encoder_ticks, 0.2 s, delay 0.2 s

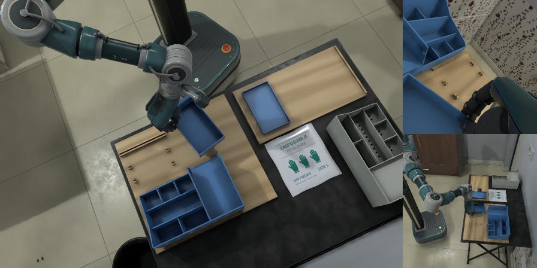R joints 59 77 -85 110 49 -88 136, 415 -425 99, 6 10 -99, -8 -99 -11, 0, tips 15 40 123, 23 53 125, 7 51 125, -10 43 56, -22 41 51. Torso joints 714. Base. Camera 750 -540 1004, -27 15 -95, 74 67 -10
2719,2924,1077,3297,2607,1045,3599,0,15,40,123,23,53,125,7,51,125,-10,43,56,-22,41,51,714,0,0,2048

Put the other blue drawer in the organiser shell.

2709,2940,1088,3277,2642,1025,3657,0,16,57,116,22,45,122,5,42,120,-10,43,56,-21,41,52,714,0,0,2048
